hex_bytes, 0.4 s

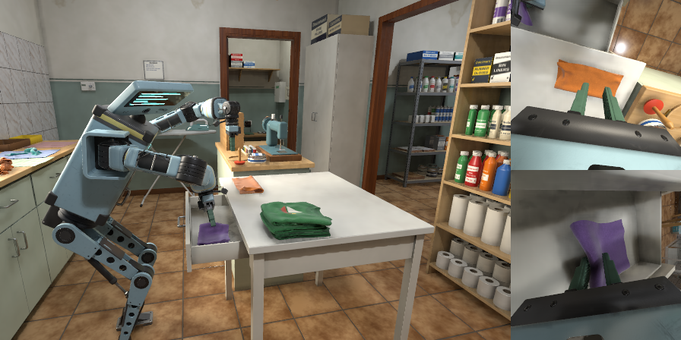R -182 542 1164, 27 80 -53, 18 -58 -79, 25. L -120 262 1495, 1 100 -1, -25 1 97, 27. Base. Camera 1291, 0 25 97, 100 -1 0

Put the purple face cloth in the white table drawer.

8077FC7EF8008008009E1800800800800800800C17800800800
